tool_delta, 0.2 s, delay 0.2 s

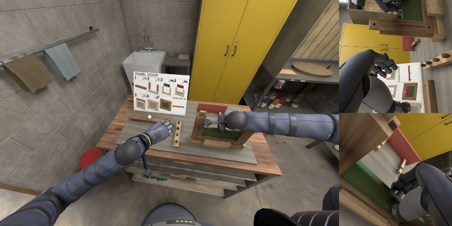R 285 518 371, 21 98 -4, 10 2 99, 12, tips 16 31 124, 22 57 126, 4 57 125, -13 74 122, -27 77 109. L -43 463 324, -9 68 73, -93 21 -31, 68, tips 15 -5 124, 21 -88 125, 4 -89 125, -12 -89 122, -27 -89 109. Base. Head -5 46. Camera 676, 0 72 70, 100 0 0

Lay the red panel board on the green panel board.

R500500500500500500520t500492500i500513500m500512501r500503500l500504500 L500500500500500500499t500501500i500500500m500500500r500500500l500498500 B500500500 E500500
